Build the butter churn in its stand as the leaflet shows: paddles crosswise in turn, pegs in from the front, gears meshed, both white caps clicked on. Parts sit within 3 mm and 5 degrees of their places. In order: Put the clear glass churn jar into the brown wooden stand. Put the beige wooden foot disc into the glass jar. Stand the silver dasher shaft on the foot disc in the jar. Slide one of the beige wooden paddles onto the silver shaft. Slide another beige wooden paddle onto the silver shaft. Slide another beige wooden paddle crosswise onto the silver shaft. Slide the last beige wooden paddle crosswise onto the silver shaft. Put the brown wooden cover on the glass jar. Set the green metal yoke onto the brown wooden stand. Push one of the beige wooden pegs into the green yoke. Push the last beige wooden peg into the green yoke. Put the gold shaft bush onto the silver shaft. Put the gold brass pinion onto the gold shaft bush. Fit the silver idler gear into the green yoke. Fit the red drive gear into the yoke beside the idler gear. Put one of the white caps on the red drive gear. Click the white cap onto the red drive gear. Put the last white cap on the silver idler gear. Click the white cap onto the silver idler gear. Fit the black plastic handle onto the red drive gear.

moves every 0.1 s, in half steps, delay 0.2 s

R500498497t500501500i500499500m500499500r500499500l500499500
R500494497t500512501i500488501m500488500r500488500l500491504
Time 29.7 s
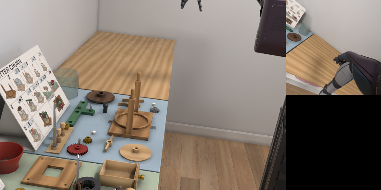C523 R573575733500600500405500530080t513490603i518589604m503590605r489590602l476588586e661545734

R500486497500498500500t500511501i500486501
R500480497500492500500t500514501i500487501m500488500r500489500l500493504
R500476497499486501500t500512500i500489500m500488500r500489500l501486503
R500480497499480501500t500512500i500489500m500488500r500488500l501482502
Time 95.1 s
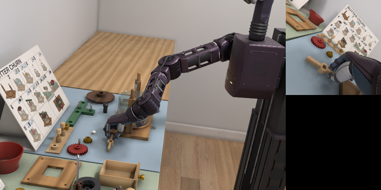C523 R488676554482598503403482518003t512530605i521545606m505548605r492533549l483533544e540619612

R504396510m500495498r500501499l500501499e479380512
R507388513
R507384516
R508388526503500500500e504384521
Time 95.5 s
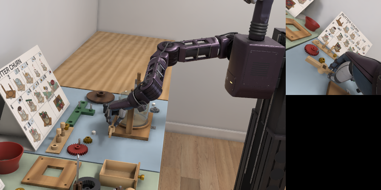C523 R488657555481598503403481518003t512530604i521545606m505548605r492534548l482534543e536598615

R511394537r500501499l500501500e511384528
R516404554503502500500e516394545
R522420571503502500500e525394557
R529438587e533394563
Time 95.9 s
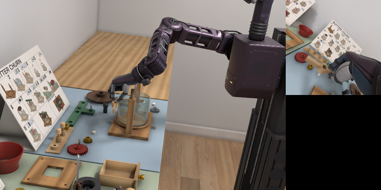C523 R490634562481598504404481518003t512531604i521545606m505548605r492535547l482535543e538575622

R536452597e544398568
R543468601e544418574
R551482598500500497500e539448585
R553496588499500496500e529472587
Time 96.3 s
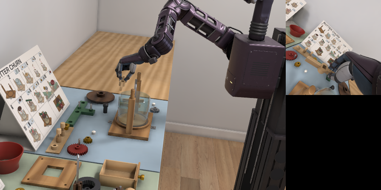C523 R496623580480598505404480518003t512531604i521545606m505548605r492535547l482535543e546555636

R550508571499500496500e522488574
R539514549499500496500e514496551
R525516526
R511510509
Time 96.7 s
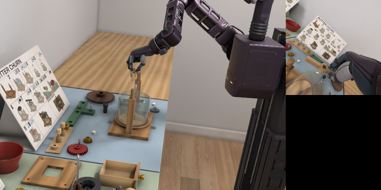C523 R506622597482598503403482518003t512531604i521545606m505548605r492535547l482535543e551551651

R504506501500500500500
hold
hold
hold
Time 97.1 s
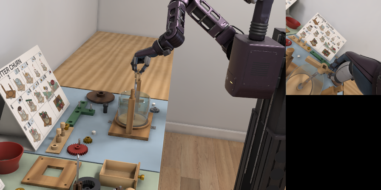C523 R508624600483598503403482518003t512531604i521545606m505548605r492535547l482535543e551552652

hold
hold
hold
R501498496
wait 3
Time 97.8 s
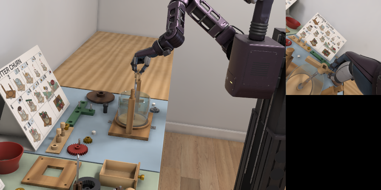C523 R508624600483598503403483518003t512531604i521545606m505548605r492535547l482535543e551552652

R501500499499504499500
R501504499499508496500
R499510499497512494500e497498489
R499516499497514494500e497496480
R499524499499512496500e497496477
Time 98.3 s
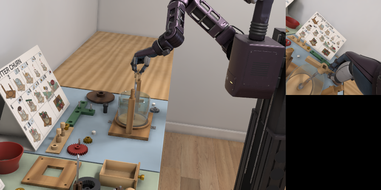C523 R508625600485599503404485522003t512531604i521545606m505548605r492535547l482535543e550552651

R501532499e492506480
R501544499499502499500t504513495m500494497r500501500e483518486
R501554499
R501560499
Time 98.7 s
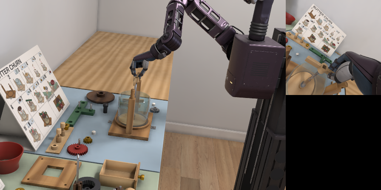C523 R508631600488599502405487528003t512531604i521545606m505548605r492535547l482535543e548553647

R501560499
R501554499
R503544497e485528487
R503534497e489520489
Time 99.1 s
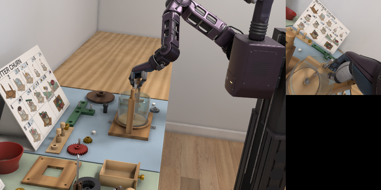C523 R508643600488599502405488529003t513530604i521545606m506548605r492536547l482535543e543561645

R501526499500496500500
R499522499500492500500
R499522499500490500500e491524511
R500518500500490500500e493522513
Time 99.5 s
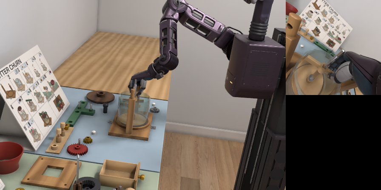C523 R508650600488599501404488527003t513530604i521545606m506548605r492536547l482535543e541565644

R500512500500492500500e496514510
R501506499
hold
hold
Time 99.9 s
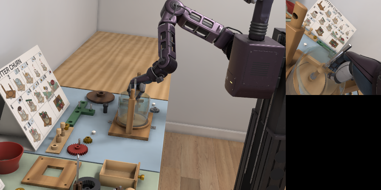C523 R507654600488599501403488521003t513530604i521545606m506548604r492536547l482535543e540569646

Rt502513496m499495498
hold
Rt501507498i499496499m499497499
Rt501500500i500501500m501500500
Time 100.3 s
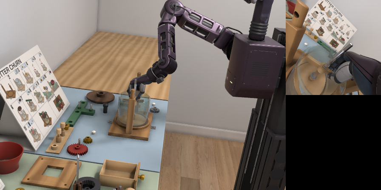C523 R507654600488599501403488521003t512530604i521545606m505548605r492536547l482535543e540569646

Rt500498500i500502500m501502500
Rt500496500i500505500m501504500
Rt500495500i500511500m500506500r500500501l500500501
Ri499507499m499504500r500497503l500500503
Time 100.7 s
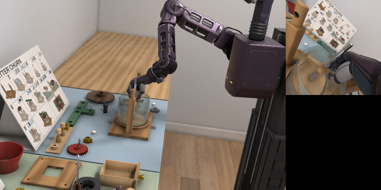C523 R507654600488599501403488521008t512528605i521548606m506550605r492536547l482535543e540569646

Rt500499500i499503499r500498505l500499503
Rr500499503l501498505
R501494499t500498500i500502500m500503500r500500502l500499503
R501484499r500500502
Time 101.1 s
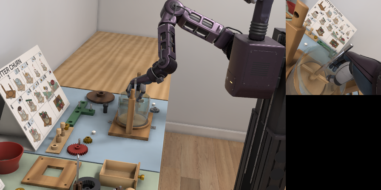C523 R507654600488599501403488521016t512525605i520554605m505554605r492534551l482534546e540569646

R501468499500498500500l500500501
R500450500501494501500r500500502
R499440504501488501500r500500502
R498434510500480500500l500500501e531468551
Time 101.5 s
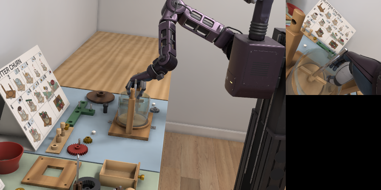C523 R507648600488599501403488519021t512523605i520556605m505556605r492534553l482534549e542564648

R497436514501472499500r500500502e530486574
R494438520501466499500e532504587
R493438521501462499500l501499501e534512589
R491438520500462500500e539506577
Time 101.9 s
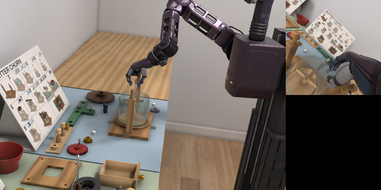C523 R506635603489599499401489500021t512523605i520556605m505556605r492534555l482534549e548561662

R491442523501462499500
R493450530501460499500
R492462541501460499500e540518564
R491476554503462500500e540532570
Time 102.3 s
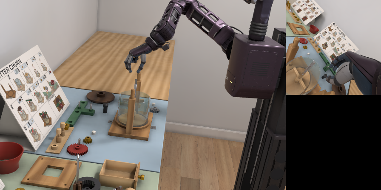C523 R504623609490599497404490473021t512523605i520556605m505556605r492534556l482533550e557561676

R492494561503462500500
R494510559500462500500e533548557
R495522555500462500500e526558550
R497534551503460500500
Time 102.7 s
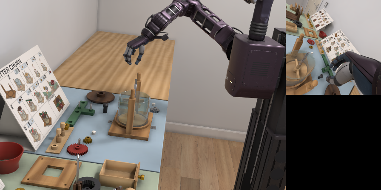C523 R502621621491600495415490448021t512523605i520556605m505556605r492534556l482533550e565569689

R499542545503460500500
R501544541503462500500
R501544541503462500500
R501544541503460500500
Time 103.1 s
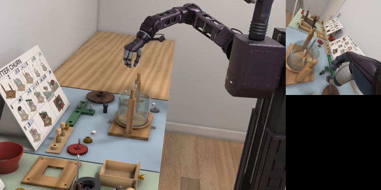C523 R502629631493600494433491426021t512523605i520556605m505556605r492534556l482533550e568579696

R501546541501460499500
R501550538501462499500
R498556533503462500500
R498560527503460500500
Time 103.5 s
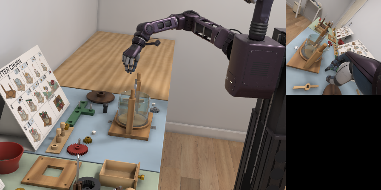C523 R502639640496600493456492411021t512523605i520556605m505556605r492534556l482533550e568588698

R498564524503460500500
R498566524503462500500e473532481
R498568524503462500500e468528476
R497568523503462500500
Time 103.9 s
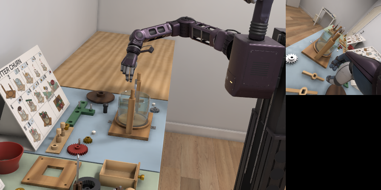C523 R501653646498600494483494402021t512523605i520556605m505556605r492534556l482533550e563595695

R498564521501466499500
R500558517501472499500
R500546511501480501500
R500530506501488501500
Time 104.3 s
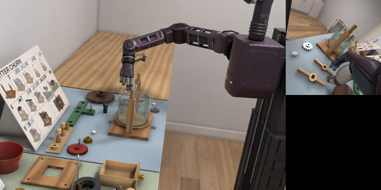C523 R500666651501600494507494400021t512523605i520556605m505556605r492534556l482533550e557602689

R501516501
hold
hold
hold
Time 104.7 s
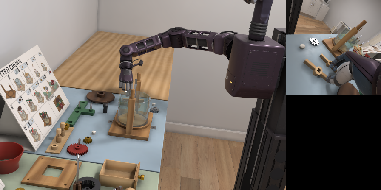C523 R500671652501600494512494401021t512523605i520556605m505556605r492534556l482533550e555605686

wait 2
R501508501
R501518504
R501526504
R503528503t500506500i500495500m500496501
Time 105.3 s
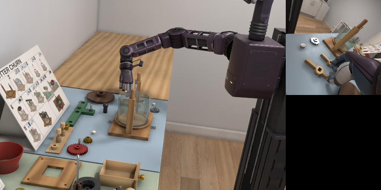C523 R500673652501600495512495401021t512523605i520556605m505556605r492534556l482533550e555606686

R503522500
R501514499t500506500i500494500m500495500
R501506499t500506500i500494500m500494500
Rt500505500i500494500m500494500
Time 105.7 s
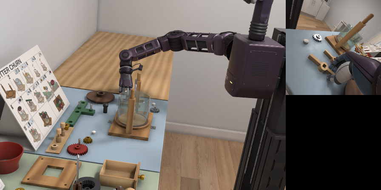C523 R500678653501600495512494401012t512528605i520552605m505553606r492534556l482533550e554609685

Rt500505500i500494500m500494500
Rt500502499i499498499m500498499
Rt501507497i499497498m500497498r500500499l500500499
Rt501512495i499495497m499496497r500500498l500500498
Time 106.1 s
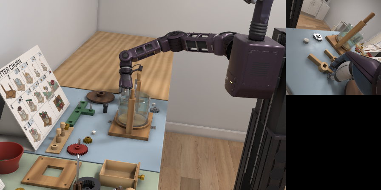C523 R500678653501600495512495401005t512530606i521547606m506548606r492534556l482533550e554610685

Rt502515495i499494498m499494497r500500497
Rl501500498
R503496497t502513496r500500497l501500498
R503488497i498493498
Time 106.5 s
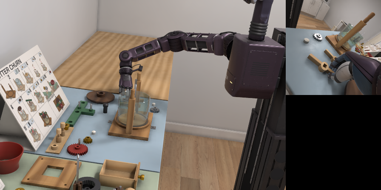C523 R500678653501600495512495401003t512532604i520548605m505548605r492533553l482533548e554610685

R501476496r500500498l500500498
R500454489501502501500r500500498l500500498e506468511
R500432480501504501500e507460516
R502416470500506500500r500500498l500500498e510452516
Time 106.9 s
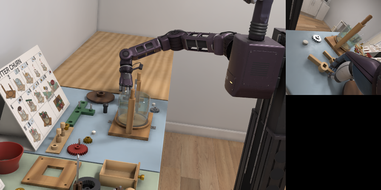C523 R500673652500600495512495401003t512532605i520547606m505548605r492533551l483533546e555606686

R503408463499508499500
R502402459499508499500
R500402458500508500500r499501499l500501499
R499402456500510500500
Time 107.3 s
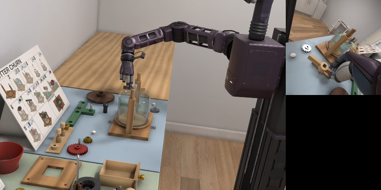C523 R500654645500600495506495400003t512532605i520547606m505548605r492533549l482533544e557597689

R501404452500510500500e497452494
R502412445500510500500e494450489
R502420436499510499500t501513495i499493497r500501499l500501499
R502430425499510499500
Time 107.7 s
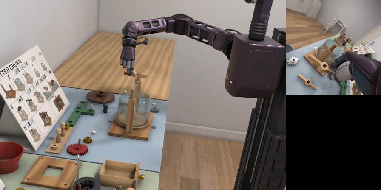C523 R500635636499600495499495400003t512532605i520547606m505548605r491534548l482534543e557587688

R501440415500510500500
R501450407500510500500
R503462402500510500500e475466457
R503480400499510501500e475470454
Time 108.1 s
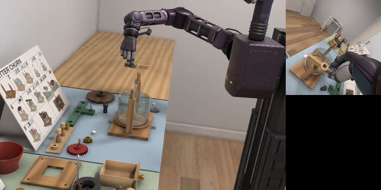C523 R500622619500600495492495400003t512532604i520547605m505548605r491535547l482535543e553580682

R503496402499510501500e474480453
R504512418499508501500e475490457
R505522436500506500500e481496466
R505522459
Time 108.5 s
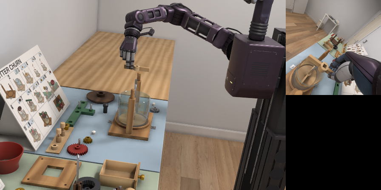C523 R500621599499600495485495401003t512532604i520547605m505548605r491535547l482535543e547575672

R503516477
hold
hold
hold
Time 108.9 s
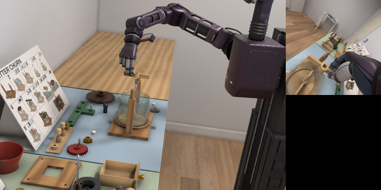C523 R500624594499600495484495401003t512532604i520547605m505548605r491535547l482535543e545575669

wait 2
R503502500499502499500
R501506501
R503514503499502499500
R503522503499502499500
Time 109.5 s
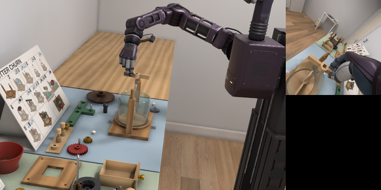C523 R500625594500600494483494402003t512532604i520547605m505548605r491535547l482535543e545576669

R503536500
R503548497499500499500
R501560496e493526499
R501564496
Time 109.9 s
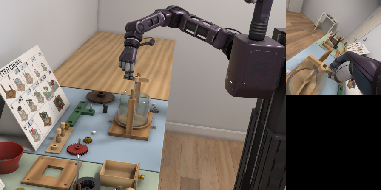C523 R500631595501600494482494402003t512532604i520547605m505548605r491535547l482535543e545580670

R503562497
R503556497t503513496r500501499
R501546499
R501536499
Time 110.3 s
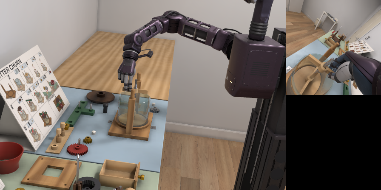C523 R500644594502600493482493402003t512532604i520547605m505548605r491535547l482535543e543586669

R501528499
R503524497
R503520497
R501514499
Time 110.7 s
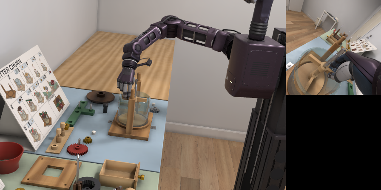C523 R500651594501600493482493402003t512532605i520547605m505548605r492536547l482535542e542590669

R501508499
hold
hold
hold
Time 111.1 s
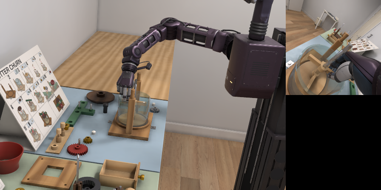C523 R500654594501600493482493402003t512532605i520547605m505548605r492536547l482535542e542592669

Rt501507498i499497499m500497499
Rt499500500i500499500m500499500
Rt500498500i500502500m500502500
Rt500496500i500504500m500504500
Rt501494499i500507499m500507499r500500501l500500501
Ri500505500m500505500r500498505l500499502
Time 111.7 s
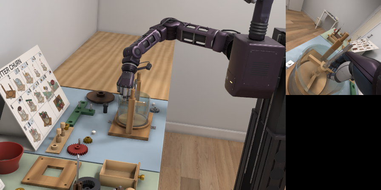C523 R500654594501600493482493402007t512529605i520548606m505549606r492536547l482535542e542592669

Rt500497500m500502500r500499504l500498505
Rl500499503
R501492499t500498500i500503500m500502500r500500502
R501482499t500498500l501500501e503486503
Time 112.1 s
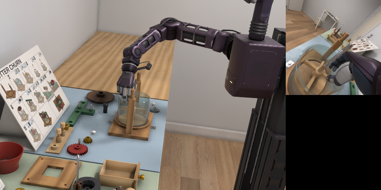C523 R500654594501600493482493402017t512524604i520554605m505554605r492534551l482533546e542592669

R501466501r500500502e504478504
R499446507l500500501e507470507
R491434520500498500500r500500502l500500501e513472516
R485430534l500500501e514472517
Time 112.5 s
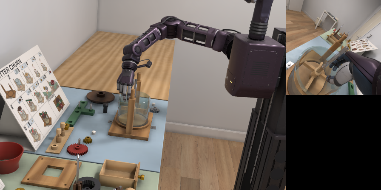C523 R500649595501600493482493402021t512522605i520557605m505556605r492534553l482533547e543588669

R484444552501494501500r500500502l500500501
R485468571501488501500l500500501
R491502585501484501500l500500501
R498536589501482501500
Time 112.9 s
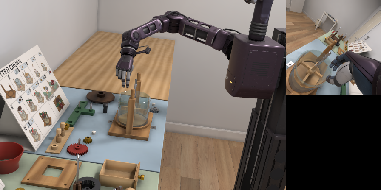C523 R497637604501600493485494401022t512522605i520557605m505557605r492534555l482533548e546585675

R502558585501484501500l501500501e517540531
R503574578501488501500e517536526
R503584569503492500500
R504590564503494500500
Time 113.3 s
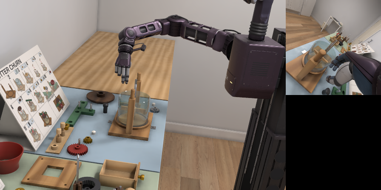C523 R496645622500600494497494400022t512522605i520557605m505557605r492534555l482533549e550593681

R504584555501496501500
R504578547
R502558531
R503540517
